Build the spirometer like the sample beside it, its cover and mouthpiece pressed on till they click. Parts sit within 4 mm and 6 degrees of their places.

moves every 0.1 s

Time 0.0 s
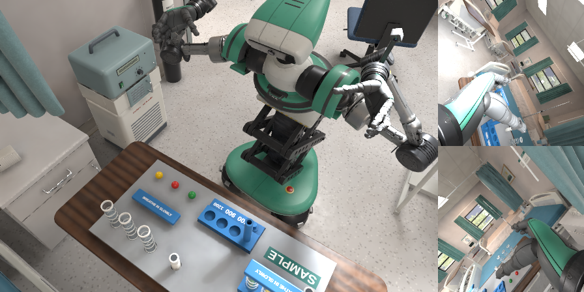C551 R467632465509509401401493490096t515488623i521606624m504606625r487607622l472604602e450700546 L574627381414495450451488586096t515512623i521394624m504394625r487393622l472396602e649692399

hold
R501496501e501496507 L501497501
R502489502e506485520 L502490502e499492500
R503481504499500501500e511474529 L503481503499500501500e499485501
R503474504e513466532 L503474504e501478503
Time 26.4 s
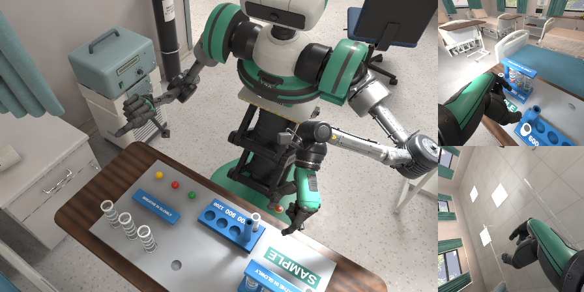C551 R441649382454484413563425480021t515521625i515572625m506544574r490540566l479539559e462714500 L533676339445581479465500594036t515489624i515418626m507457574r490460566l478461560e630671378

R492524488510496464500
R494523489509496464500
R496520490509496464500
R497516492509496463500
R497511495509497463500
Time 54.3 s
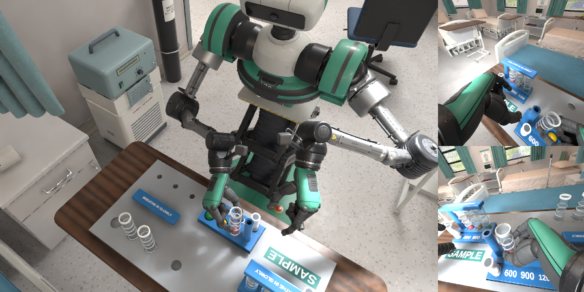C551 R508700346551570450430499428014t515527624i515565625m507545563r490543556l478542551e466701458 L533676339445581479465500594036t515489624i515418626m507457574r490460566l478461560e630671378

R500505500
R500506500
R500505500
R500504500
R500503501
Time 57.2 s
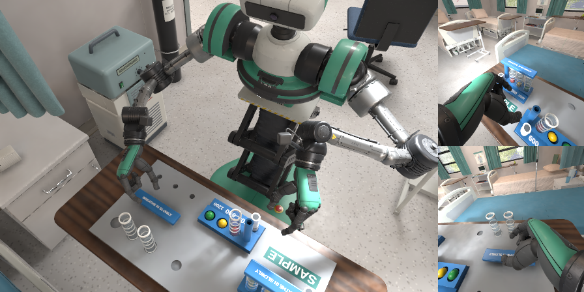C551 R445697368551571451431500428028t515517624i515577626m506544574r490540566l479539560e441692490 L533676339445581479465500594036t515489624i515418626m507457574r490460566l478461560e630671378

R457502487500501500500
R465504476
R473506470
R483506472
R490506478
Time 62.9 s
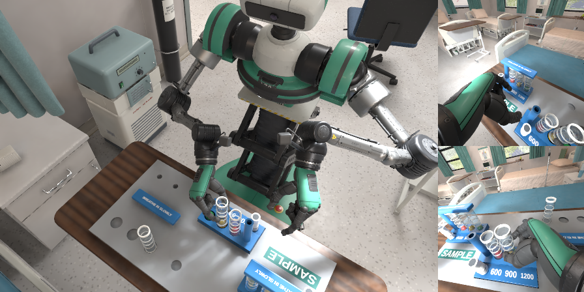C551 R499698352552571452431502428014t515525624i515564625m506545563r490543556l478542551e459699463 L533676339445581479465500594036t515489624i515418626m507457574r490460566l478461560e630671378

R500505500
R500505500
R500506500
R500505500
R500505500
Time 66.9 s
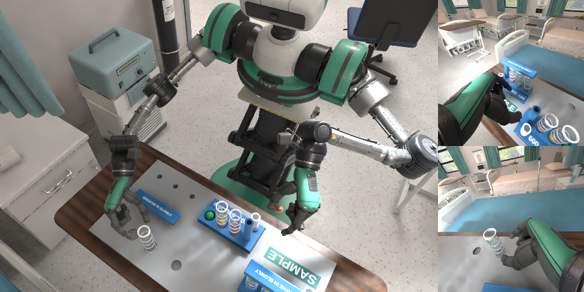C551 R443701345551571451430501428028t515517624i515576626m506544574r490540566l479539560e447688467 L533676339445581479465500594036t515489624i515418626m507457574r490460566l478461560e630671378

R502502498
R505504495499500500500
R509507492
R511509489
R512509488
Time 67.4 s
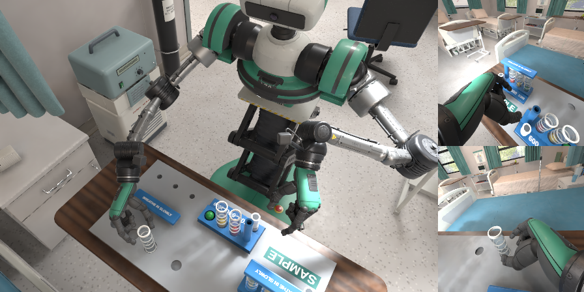C551 R447704341551571451430500428028t515517624i515576626m506544574r490540566l479539560e449689465 L533676339445581479465500594036t515489624i515418626m507457574r490460566l478461560e630671378

R511509489t500503500i500496500
R510507492t500505500i500494500e504499494
R506505494i500494500
R503501497t500504500i500494500
Rt500504500i500494500
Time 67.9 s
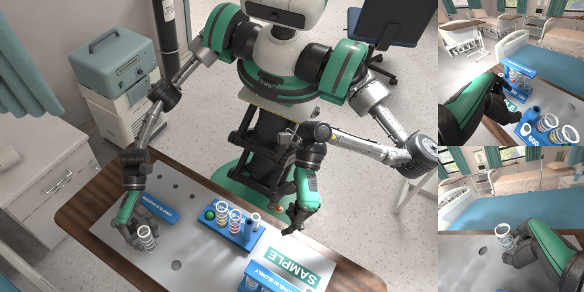C551 R450707338551571451430500428019t515522624i515569626m506544574r490540566l479539560e451689462 L533676339445581479465500594036t515489624i515418626m507457574r490460566l478461560e630670378

Rt500504500i500494500
Rt500504500i500494500
Ri501495499
Rt501511497i502488496m500500498r500500498l500501498
Rt501519495i503481493m500500497r500500497l501500497
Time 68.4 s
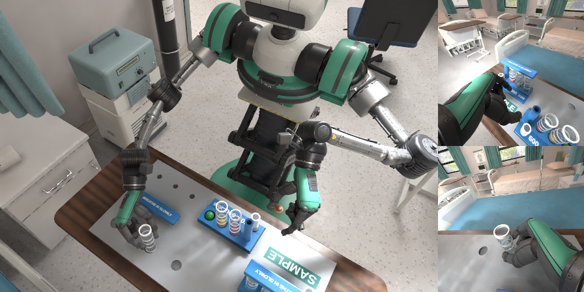C551 R450707338551571451430500428015t515524624i516565625m506544573r490540565l479539559e451689462 L533676339445581479465500594036t515489624i515418626m507457574r490460566l478461560e630670378

Rt502522493i503480492m500500497l501500497
Rt502522494i503479493m500500497r500500497l501500497
R500497500m500500497r500500497
R500494501m500500497l500500498
R502488502m500500497r500500497l500500498
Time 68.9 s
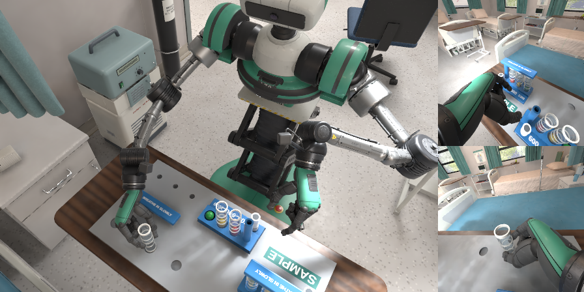C551 R450705338551571451430500428014t515525624i515564625m507544569r490540561l479539555e451689462 L533676339445581479465500594036t515489624i515418626m507457574r490460566l478461560e630670378

R505483505
R512479509m500500497r500501497l500501498
R520480514
R530484520m500500497r500501498l500501498
R539488524
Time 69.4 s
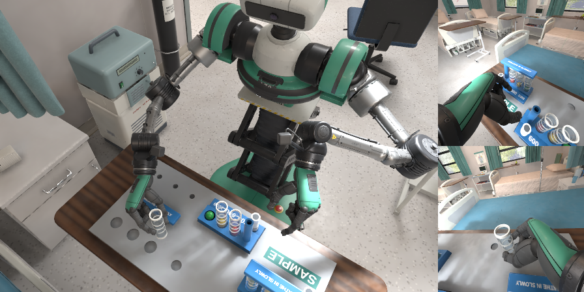C551 R460696344550571450430499429014t515525624i515564625m507544565r490541557l479540552e449690466 L533676339445581480465499594036t515489624i515418626m507457574r490460566l478461560e630670378

R545492526
R547495527m500501498r499501499l500501499e500511513
R547497525e501510510
R544499523
R538501517
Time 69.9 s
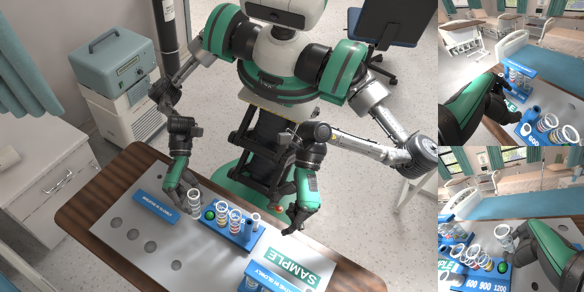C551 R483694357550570450430499429015t515525624i515564625m507545562r490542556l478542551e450696472 L533676339445581480465499594036t515489624i515418626m507457574r490460566l478461560e630671378

R530503510
R520505503
R512505500
R505504499
R501502499
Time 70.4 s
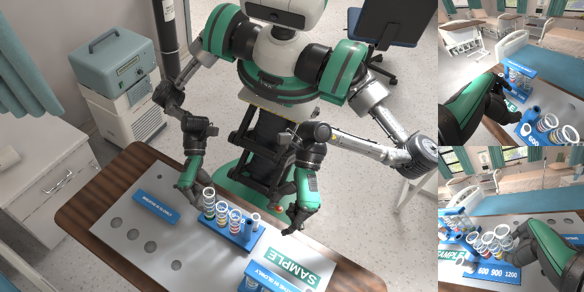C551 R490696358550570450430499429015t515525624i515564625m507545562r490542556l478542551e453699471 L533676339445581479465500594036t515489624i515418626m507457574r490460566l478461560e630671378

hold
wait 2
R500500500501500500500
R500501500
R500502500
R500504500501500499500
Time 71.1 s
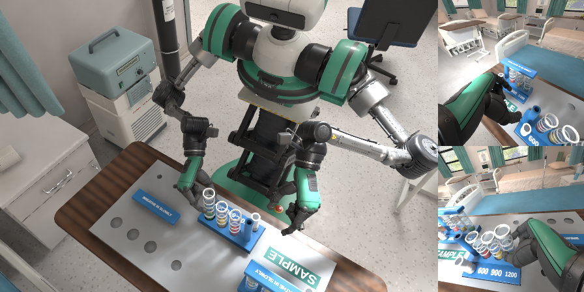C551 R490697358551571451430500429015t515525624i515564625m507545562r490542556l478542551e453699471 L533676339445581479465500594036t515489624i515418626m507457574r490460566l478461560e630671378

R500505500
R500505500
R500505500
R500505500
R500505500
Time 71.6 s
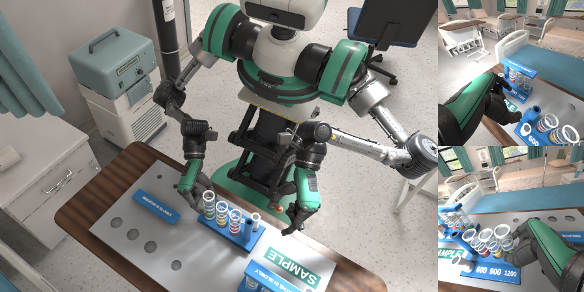C551 R490700358551571451430501428015t515525624i515564625m507545562r490542556l478542551e453700471 L533676339445581479465500594036t515489624i515418626m507457574r490460566l478461560e630671378

R500505500
R500505500
R500505501
R500504501
R500503500
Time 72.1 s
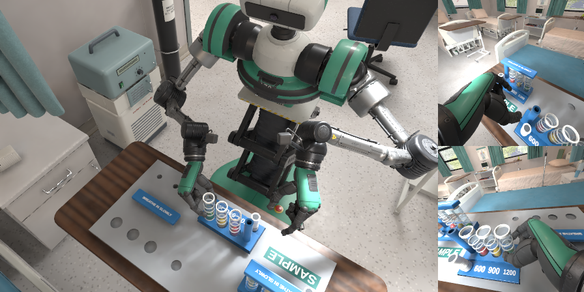C551 R490702358551571451430501428015t515525624i515564625m507545562r490542556l478542551e454701473 L533676339445581479465500594036t515489624i515418626m507457574r490460566l478461560e630671378

R500502500
hold
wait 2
R500500500t501511497i502489497
R500501500t501500500i500499500
Rt500499500i500501500
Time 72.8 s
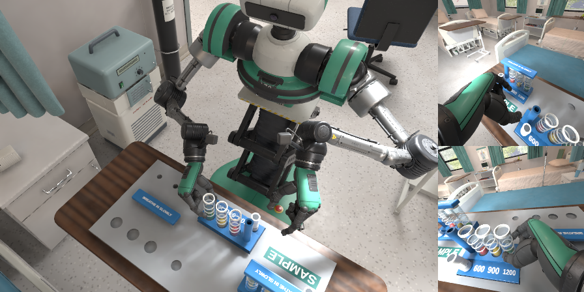C551 R490703358551571451430501428017t516523624i515565626m507545562r490542556l478542551e454701473 L533676339445581479465500594036t515489624i515418626m507457574r490460566l478461560e630671378

Rt500499500i500502500
R498499502t500499500i500502500
R496498504t500498500i500502500
R492495507t499492500i500510500m500499504r500499504l500500502
R488492510500500501500t499493500m500498507l500499503e490493509
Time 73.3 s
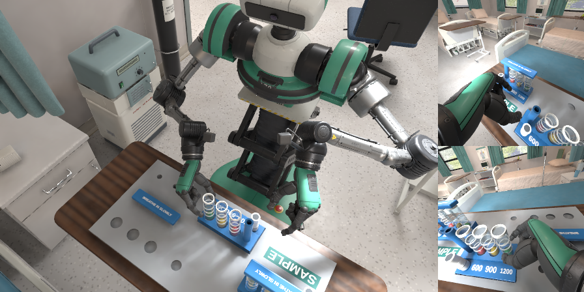C551 R488702360551571451430501429025t515518624i515572626m507544564r490541558l478541552e453701474 L533676339445581480465499594036t515489624i515418626m507457574r490460566l478461560e630671378

R481491511502499503500t500497500i500507500m500499509r501497504l501497504
R474491510505497506500t500501500i500501500r500499505l501498505
R467493507509495511500t500497500i500504500m499500505l500500503
R460494503511494515500r500501503l500500503
R456497500513492518500r500500502
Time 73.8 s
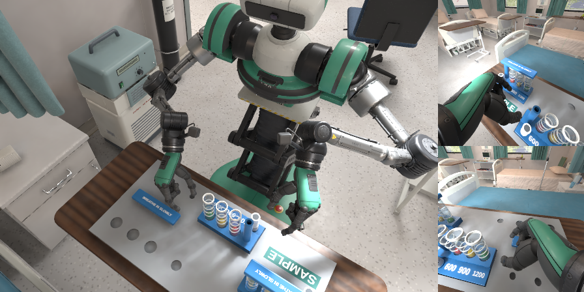C551 R471699364541584465435499424032t515514624i515579626m506543574r490540564l478539558e445692476 L533676339445581479465500594036t515489624i515418626m507457574r490460566l478461560e630670378

R455500499514492519500r500500502
R459503500513493517500l501500501
R465505502510495513500
R475507504507497508500
R484507504503499505500l500500501
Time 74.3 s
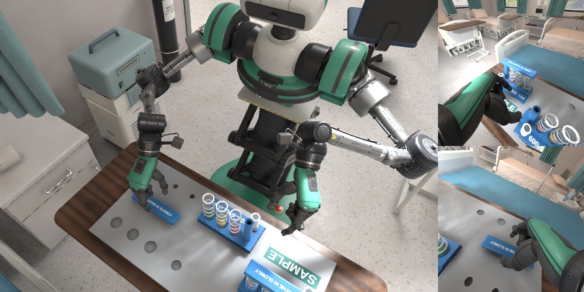C551 R453702366523596485444501417033t515513624i515580626m506543574r490540566l479539559e441683472 L533676339445581479465500594036t515489624i515418626m507457574r490460566l478461560e630670378

R492505503
R497502501500500501500
R500500500
hold
hold
R500504501
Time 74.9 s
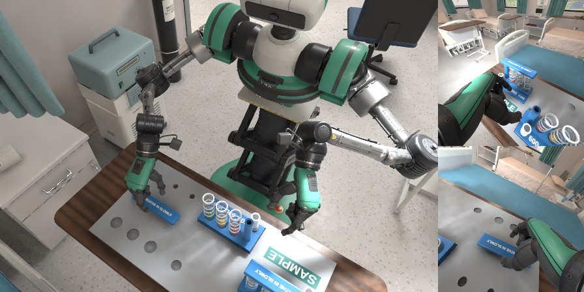C551 R451703366521597485444500417033t515513624i515580626m506543574r490540566l479539560e441683473 L533676339445581479465500594036t515489624i515418626m507457574r490460566l478461560e630670378

R500509501
R499514501
R499517500t500503500i500497500
R499515500t500505500i500495500
R500511500t500505500i500495500
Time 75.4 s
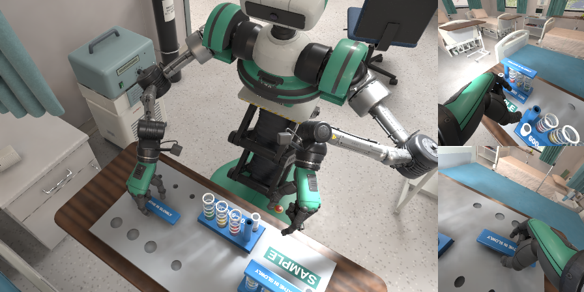C551 R451710366521597485444500417030t515515624i515578626m506543574r490540566l479539560e441686475 L533676339445581479465500594036t515489624i515418626m507457574r490460566l478461560e630670378

R500505501t500504500i500494500
Rt500504500i500494500
Rt500504500i500494500
Rt500504500i500493500
Rt500501500i500497500
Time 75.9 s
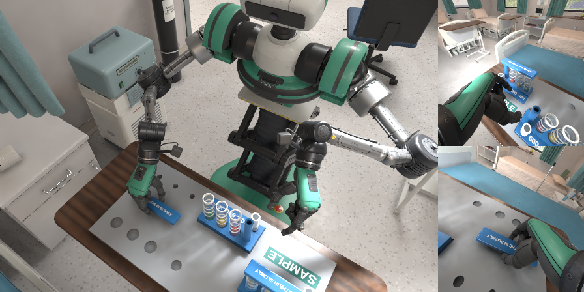C551 R451711366521597485444500417022t515520625i515570626m506543574r490540566l479539560e442686475 L533676339445581479465500594036t515489624i515418626m507457574r490460566l478461560e630670378

R500500500t501511498i501488497m500501499r500500499l500500499
Rt502522494i503478493m500500497r500500497l501500497
Rt503530491i504472490
Ri504473490m500500497r500500497l501501497
R500498500500499500500t502530491i504471489m500500497r500500497l501500497
R501496500500498500500m500500497
R501494500500495500500m500500497r500500497l500500498e496494501
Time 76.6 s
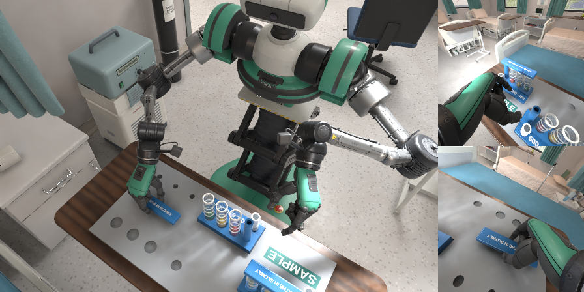C551 R451711366521597486445500417019t515522624i514568625m506543569r490540561l479539555e441686475 L533676339445581479465500594036t515489624i515418626m507457574r490460566l478461560e630670378

R502494501500490500500
R503495502500483500500m500500497r500501497l500500498
R505496502499477500500
R506498502499473500500m500500497r500501498l500501498
R507499501499471500500
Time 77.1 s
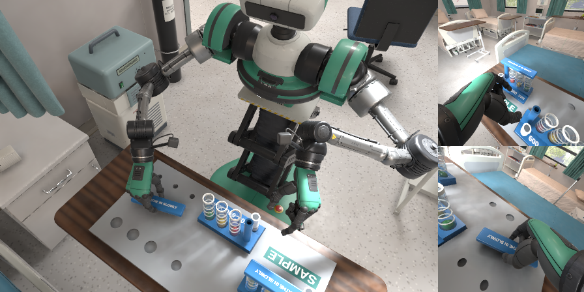C551 R453709367525597493474500403019t515522624i514568625m506543565r490541558l479540552e440683476 L533676339445581479465500594036t515489624i515418626m507457574r490460566l478461560e630671378

R507499501499471501500
R507499501499471501500m500502499r500501499l500501499
R506499502500471501500
R507500502500471500500
R507500502499471500500r499502499l500501500
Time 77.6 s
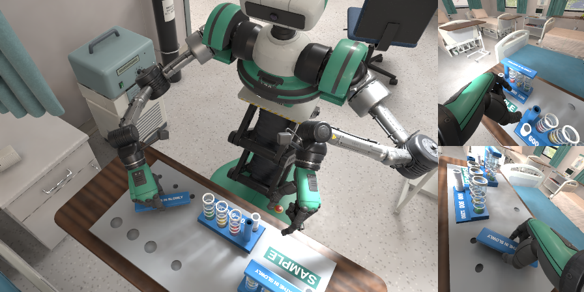C551 R457709369525596507525500403020t515522624i515568625m506545563r490542556l478541551e442681469 L533676339445581479465500594036t515489624i515418626m507457574r490460566l478461560e630671378

R508500501499471501500
R508500502499471501500
R508500502500471501500
R507501502500473501500
R507501501500476501500
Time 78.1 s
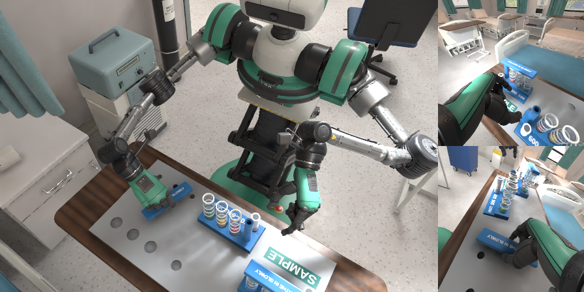C551 R460709370519596518569500428020t515522624i515568625m506545563r490543556l478542551e448677456 L533676339445581479465500594036t515489624i515418626m507457574r490460566l478461560e630671378

R505504501500482501500
R503504501500487500500
R501504501500493500500
R500503500
R500502500
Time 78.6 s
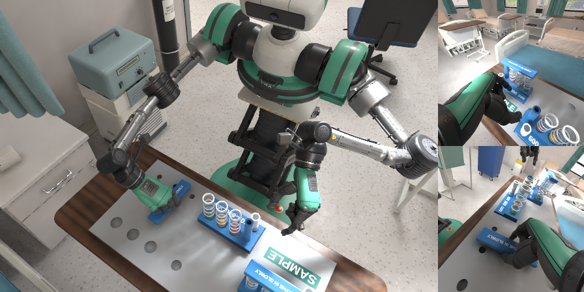C551 R462711370515596522582500443020t515522624i515568625m506545563r490543556l478542551e452673450 L533676339445581479465500594036t515489624i515418626m507457574r490460566l478461560e630671378

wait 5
R500501500
hold
hold
R500502501500499500500t501523494i503478493 L497499502500503498500t500498500i500502500
Rt500508499i501492499 L494498504500507497500t500495500i500504500m500500499r500500499
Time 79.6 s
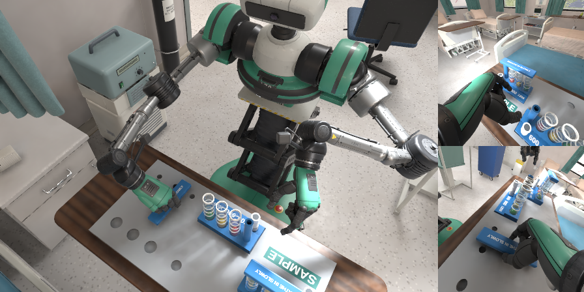C551 R462711370515596522583500444020t515522624i514569625m506545563r490543556l478542551e452673450 L532676340445582481467500595035t515488624i515419626m507457574r490460566l478461560e629671378

Rt500499500i500501500 L490497508499514494500t500498500i500501500m499500500r500499500e500495498
Rt500499500 L486496512499521492500r500499500
R500499500t500498500i500501500 L482495515499527489500t500501500r500500501
R500495500t500498500i500502500 L479493517499530488500
R499489501500501500500t500495500i500506500m500499502r500499501l500499501 L477493519499532487500
